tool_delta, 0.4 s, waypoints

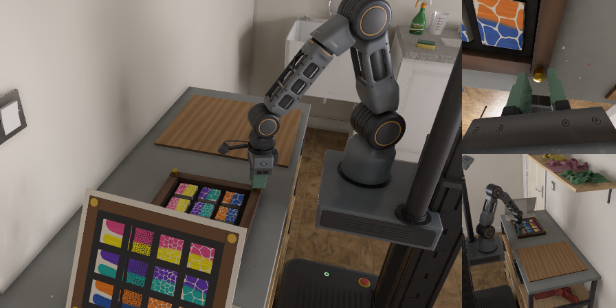R 101 673 921, -1 100 0, -11 0 99, 27. Base. Camera 737, 2 54 84, 100 -4 0

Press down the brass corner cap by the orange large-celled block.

R500500497500499500473 B500500500
